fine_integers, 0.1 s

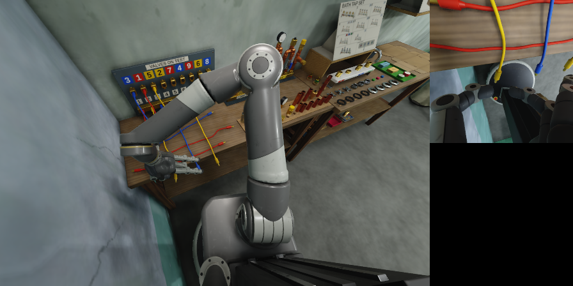R 298 302 35, 3 -18 -98, 14 -97 19, 27, tips 0 -27 158, 30 123 159, 0 24 160, -30 125 157. Base. Camera 11 148 692, 56 -6 -83, -11 -99 0
29837,30238,3516,29472,2163,275,2723,0,-2655,15766,3034,12290,15866,0,2398,16005,-3035,12466,15681,0,0,0

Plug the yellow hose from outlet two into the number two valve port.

30525,30535,1139,29503,3095,813,2664,0,-2575,15706,3034,12538,15625,0,2357,16015,-3034,12473,15675,-3,0,0
